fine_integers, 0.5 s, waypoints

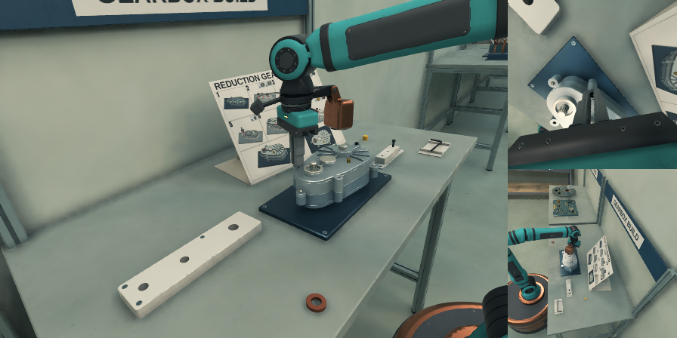R 537 105 101, 0 0 -100, 86 -50 0, 8. Camera 181 633 382, 62 -66 -42, -75 -65 -8
53693,10534,10144,27197,15637,-2,766

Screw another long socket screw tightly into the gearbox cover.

53720,10602,10231,29264,11320,-27,30
